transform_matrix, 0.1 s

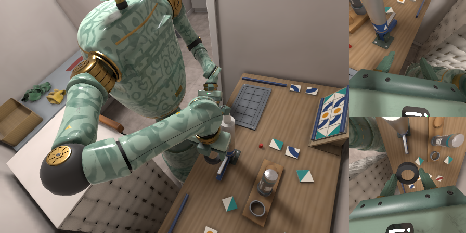R 409 -242 307, 0 -1 -100, 100 1 0, 58. L 273 1 140, 13 -75 -65, -99 -17 0, 68. Base. Camera 546 -448 843, -48 43 -77, 85 46 -27
right matrix: -0.005 1.000 0.002 0.409 1.000 0.005 -0.007 -0.242 -0.007 0.002 -1.000 0.307; gripper: 0.058
left matrix: 0.110 -0.986 0.126 0.273 -0.642 -0.167 -0.748 0.001 0.759 0.002 -0.652 0.140; gripper: 0.068
base: 0.000 0.000 0.000

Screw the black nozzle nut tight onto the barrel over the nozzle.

right matrix: -0.162 0.987 0.003 0.419 0.987 0.162 -0.007 -0.210 -0.007 0.002 -1.000 0.348; gripper: 0.047
